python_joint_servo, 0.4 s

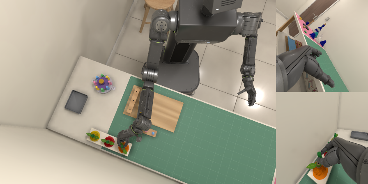R joints 37 7 4 70 -37 -67 109, 686 -392 115, 71 -8 -70, -12 -99 0, 1, tips 13 29 104, 14 49 105, 6 37 54, -9 35 48, -18 35 44. L joints -40 29 9 109 25 22 101, 382 334 77, 77 -63 10, -64 -76 8, 81, tips 13 10 103, 18 -89 104, 3 -89 105, -11 -90 102, -24 -88 86. Torso joints 720. Base. Camera 647 -285 1384, -21 -2 -98, -4 100 -2
right.servo_j([0.643, 0.122, 0.063, 1.214, -0.653, -1.178, 1.905])
right.gripper.move(0.001)
right.move_thumb(0.013, 0.029, 0.104)
right.move_index(0.014, 0.049, 0.105)
right.move_middle(0.006, 0.037, 0.054)
right.move_ring(-0.009, 0.035, 0.048)
right.move_little(-0.018, 0.035, 0.044)
left.servo_j([-0.705, 0.498, 0.158, 1.894, 0.442, 0.386, 1.761])
left.gripper.move(0.081)
left.move_thumb(0.013, 0.010, 0.103)
left.move_index(0.018, -0.089, 0.104)
left.move_middle(0.003, -0.089, 0.105)
left.move_ring(-0.011, -0.090, 0.102)
left.move_little(-0.024, -0.088, 0.086)
torso.move(0.720)
base.move(0.000, 0.000, 0.000)

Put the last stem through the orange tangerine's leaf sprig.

right.servo_j([0.683, 0.115, 0.057, 1.096, -0.695, -1.131, 1.976])
right.gripper.move(0.000)
right.move_thumb(0.013, 0.036, 0.102)
right.move_index(0.015, 0.044, 0.103)
right.move_little(-0.017, 0.035, 0.044)
left.servo_j([-0.706, 0.499, 0.158, 1.894, 0.442, 0.388, 1.762])
